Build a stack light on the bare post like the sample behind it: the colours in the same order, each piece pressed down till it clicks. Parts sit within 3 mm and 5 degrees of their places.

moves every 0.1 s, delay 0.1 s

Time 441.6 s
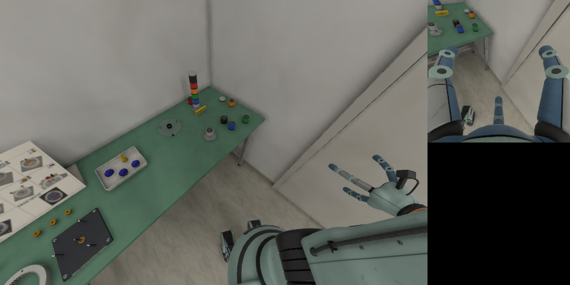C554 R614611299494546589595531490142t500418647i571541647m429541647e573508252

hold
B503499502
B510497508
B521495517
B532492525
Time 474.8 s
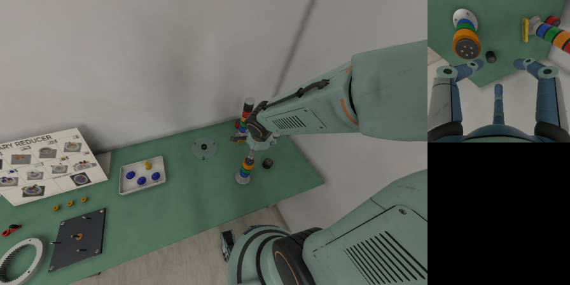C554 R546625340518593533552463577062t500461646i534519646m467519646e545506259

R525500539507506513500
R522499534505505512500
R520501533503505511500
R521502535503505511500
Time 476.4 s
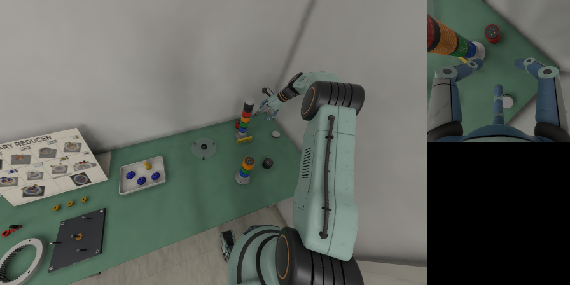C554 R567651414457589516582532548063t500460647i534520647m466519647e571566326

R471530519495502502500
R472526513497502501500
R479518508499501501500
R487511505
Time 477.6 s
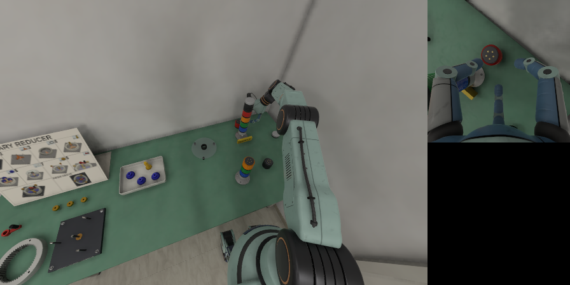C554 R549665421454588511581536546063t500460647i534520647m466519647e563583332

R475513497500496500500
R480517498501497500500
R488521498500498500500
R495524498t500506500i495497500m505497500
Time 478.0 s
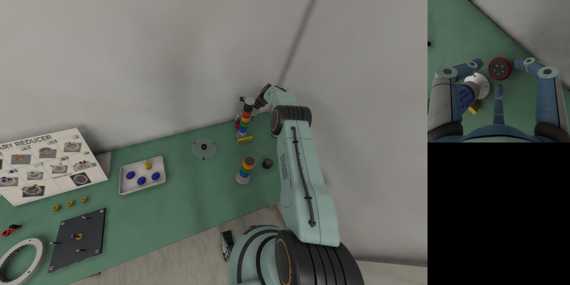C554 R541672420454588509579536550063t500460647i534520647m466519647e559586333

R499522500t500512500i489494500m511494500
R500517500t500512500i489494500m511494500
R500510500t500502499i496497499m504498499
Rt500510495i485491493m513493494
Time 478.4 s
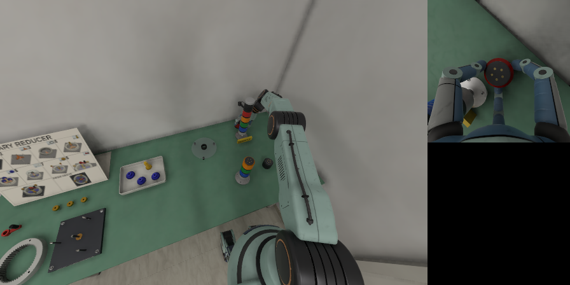C554 R540678420454588509579536550049t500467647i530517648m473515647e559592334

Rt500521491i472485485m523488488
Rt500525489i468483482m528486485
hold
hold
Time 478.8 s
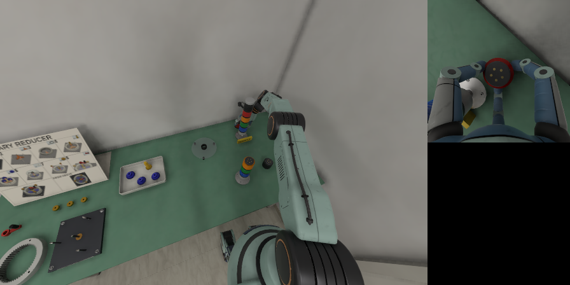C554 R540679420454588509579536550046t500469645i528516646m474514645e559592334

R500495500i469482483
R502487500
R512479502
R524474502500501500500
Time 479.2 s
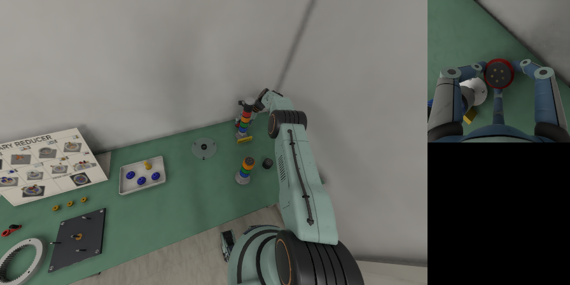C554 R543674420454588509579536550046t500469645i528517646m474514645e560589333

R536471502500502500500
R542471498500503500500
R543473489500503500500
R539474479500503500500t500522491i470480483m528488485
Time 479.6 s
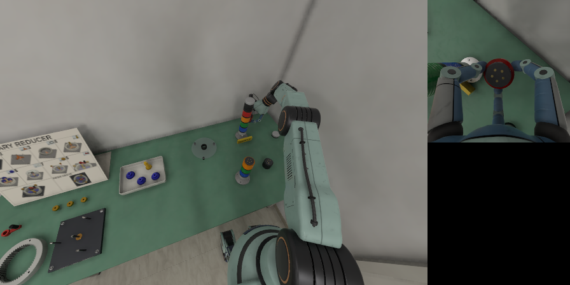C554 R559662419455588511581536547046t500469645i528517646m474513645e568581331

R528474468500502501500
R516473459
R505474454499501501500
R498476452
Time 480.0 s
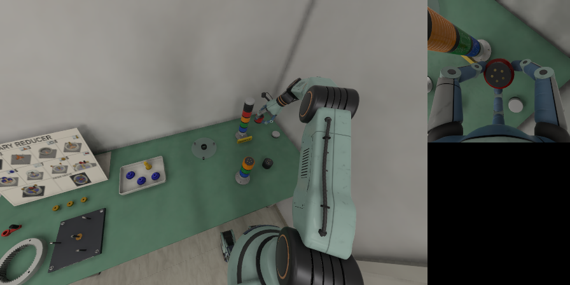C554 R568651402454588513582537544045t500469645i528517646m474514645e572556321

R492478451499500501500
R491479450499500502500
R490480451
R489481452499500500500i471480483m528489486
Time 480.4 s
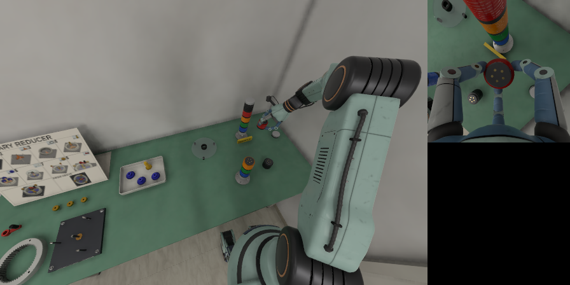C554 R564641381452587514581538544045t500469645i528517646m474514645e568535308

R488482450499501499500
R488482449498501499500
R488483450498501499500
R488484451498501499500
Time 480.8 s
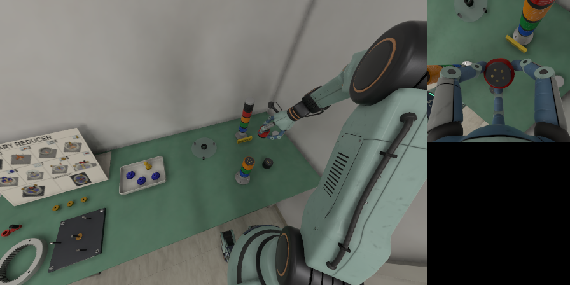C554 R559634359454588514583537542045t500469645i529516646m475514645e562520292

R487484451498501499500
R487483450499501499500
R488483451499501499500
R488483451498501499500
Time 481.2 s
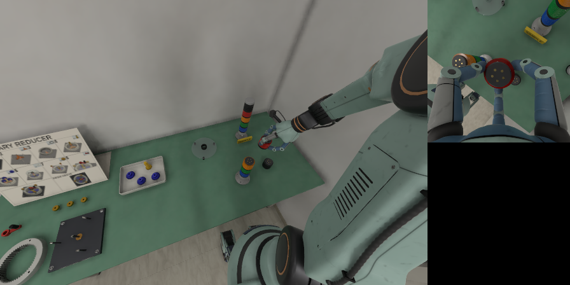C554 R554627338456588515585536539045t500470645i529516646m475514645e555510273

R488484453498501499500
R489486458499501499500
R493490470499501500500
R496494482
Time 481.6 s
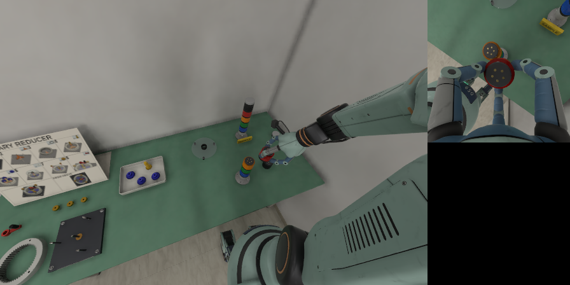C554 R550621320457589515586535537045t500470645i529516646m475514645e548505255

R498497492
R499498497
R499499499
R500500499499500500500
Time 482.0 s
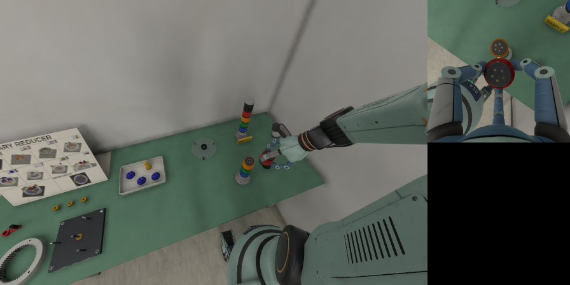C554 R549620317457589515586536537045t500470645i529516646m475514645e546505253

R500500500m526490487
hold
hold
hold
R495502502500500499500
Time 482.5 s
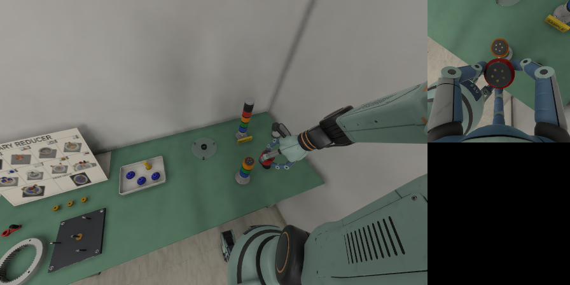C554 R549620317457589514586536537045t500470645i529516646m476514645e547505253

R488506505500500498500
R478511510500500498500
R471515513500500497500
R474517512
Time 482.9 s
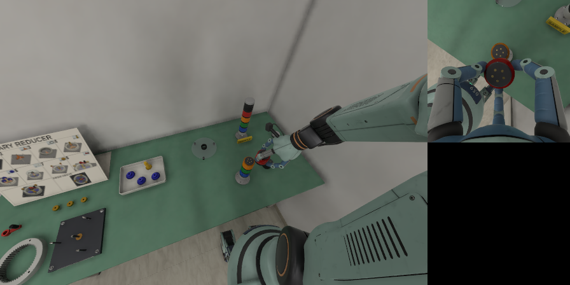C554 R542624320459590514587533537045t500470645i529516646m476514645e547505256

R483517508500500499500
R493515504
R498512501
R500510499501500500500t501521492i469480482m525490488
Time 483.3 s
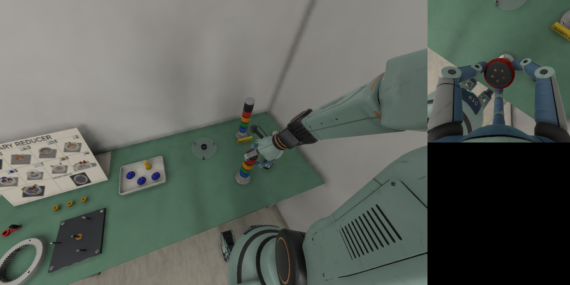C554 R536631323461591513587532537045t500470645i529516646m476514645e548506262

R500511499
R499513500
R499514500
Rt500523491i467485484m524485487
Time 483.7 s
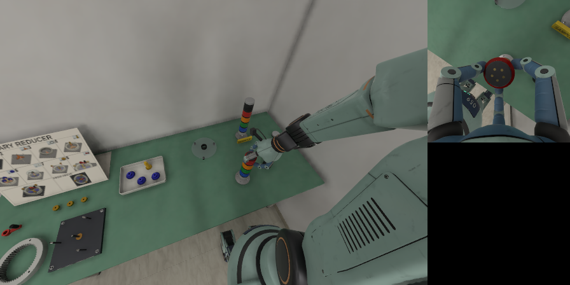C554 R536633323461591514588531537045t500469645i531513645m477513643e548507264

hold
hold
R498510500
R499509499t500518493i474489490m518490492
R499504499t500506498i490496498m506497498
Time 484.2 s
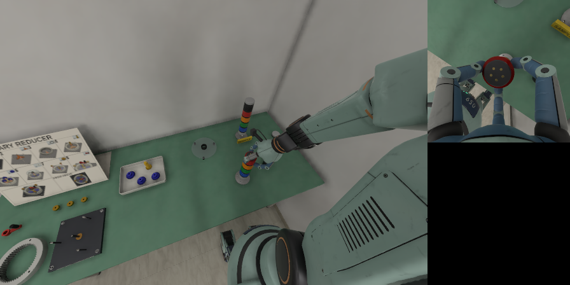C554 R537633323462591515588531537045t500468645i532512645m478512643e548507264

R499499500t500499500i500501500m499501500
R499498500t500497500i502502500m497502500
Rt500496500i503502500m496503500
Rt500493501i504505501m490506502
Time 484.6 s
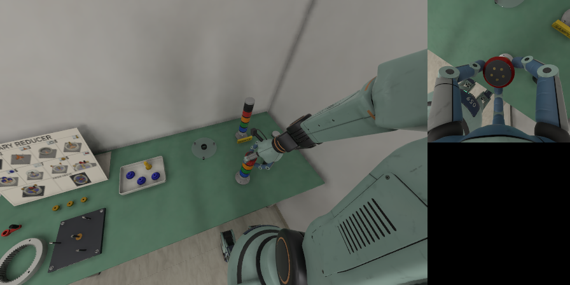C554 R537633323461591514588531537052t500465646i535515645m475514643e548506263

Ri504506501m490506503
Ri500504501m492505503
R500498500
R500491500i498501500m498502501
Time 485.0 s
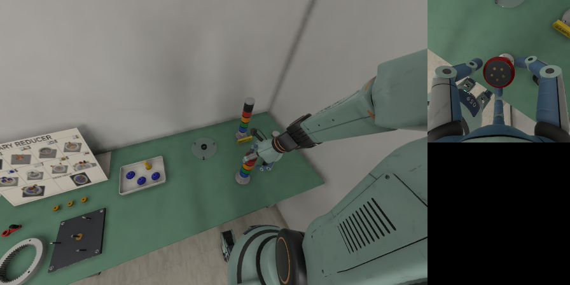C554 R537632323461591514587531537065t500459647i537520646m466520646e548506263

R500482500
R500470500
R501462500501497499500m499500500
R506470500504490497500
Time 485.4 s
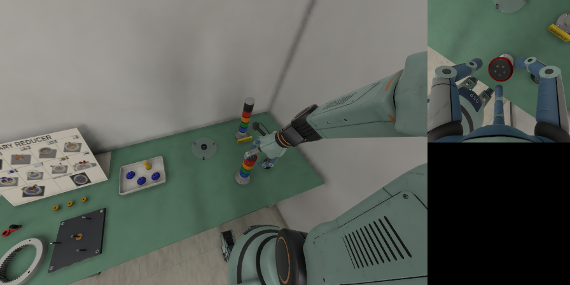C554 R537620323462591514587531539066t500459647i536521646m465521647e546504252

R512486500507484496500
R518505500510478495500
R522518501512474493500
R523525501513473492500
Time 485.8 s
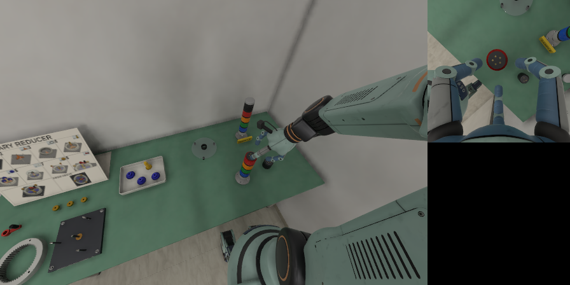C554 R544620323464592516572517567066t500459647i536521646m464520647e546504252

R523527501513473492500
R521526503513473493500
R520526505513473493500
R520526507512473492500
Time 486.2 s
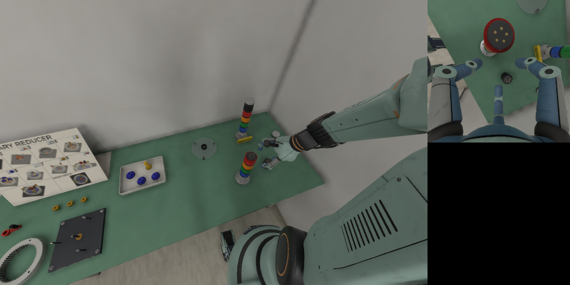C554 R554632324466592520540495592066t500459647i536521646m464520647e551507263

R519525509512474492500
R518524510513474492500
R517524511513474493500
R517525513512474493500
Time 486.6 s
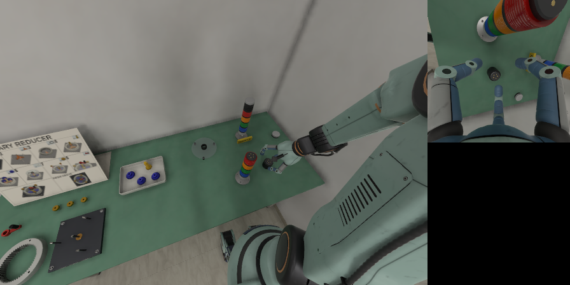C554 R562643329467591524500474597066t500459647i536521646m464520647e558511276

R517524515513474492500
R517524517514473492500
R517525518514472492500
R516524519513472492500
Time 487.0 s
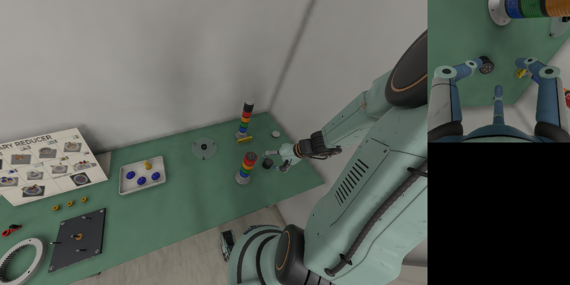C554 R569653336466590529460459582066t500459647i536521646m464520647e567519288

R514521518512474493500
R510515513509481495500
R506509508506489496500
R503504504504495498500
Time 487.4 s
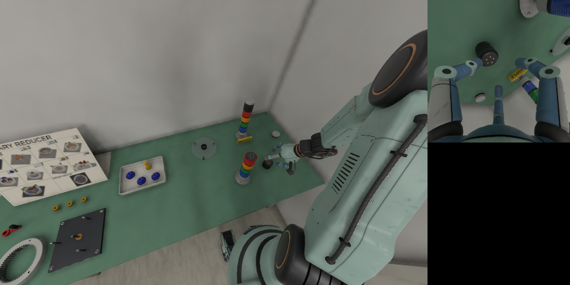C554 R574660342465588531435453560066t500459647i536521646m464520647e573526296

R501502502502498499500
hold
hold
R499501500
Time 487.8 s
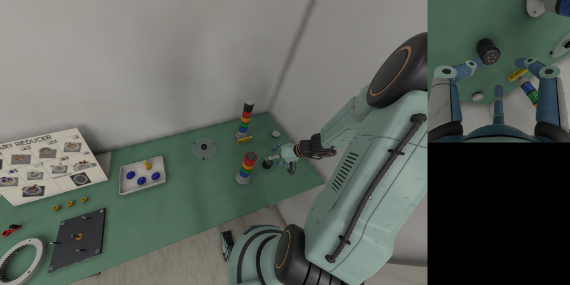C554 R574661343465588532434453558066t500459647i536521646m464520647e574526296

R499507500
R500516500
R500529500
R500537500t500506500i495497500m505497500
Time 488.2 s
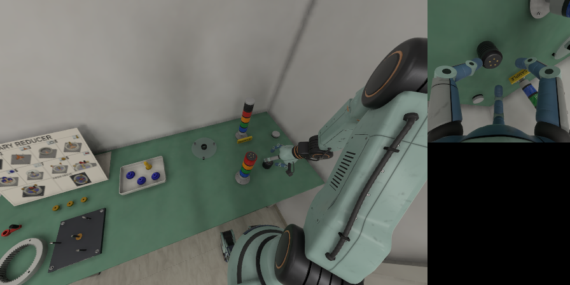C554 R574668343465588531434453558066t500459647i536521646m464520647e576531301

R500533500t500512500i490494500m511494500
R500523500t500512500i490494500
R500512500500500500500t500504500
Rt500506497i490494496m511494496
